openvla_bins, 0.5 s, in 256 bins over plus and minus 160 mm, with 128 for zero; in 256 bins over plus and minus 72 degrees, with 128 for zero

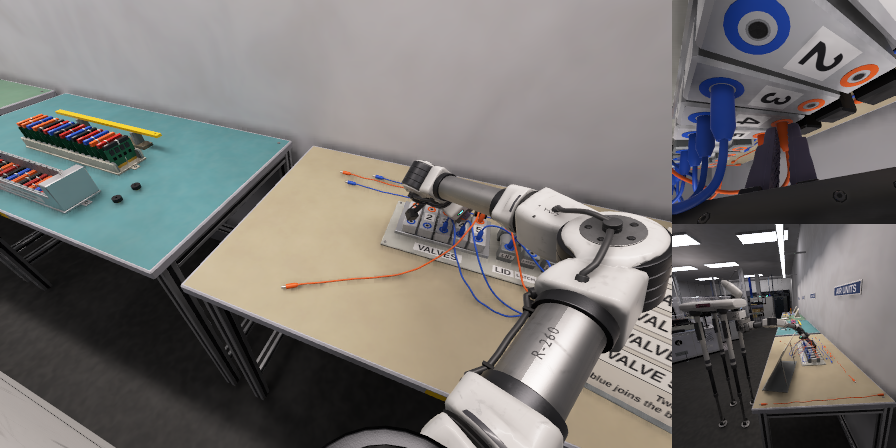R 334 -30 794, 68 30 67, -38 -64 67, 10. Base. Camera 592, 0 -73 -69

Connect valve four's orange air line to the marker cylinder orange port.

128 130 129 128 128 128 49 128 128 128
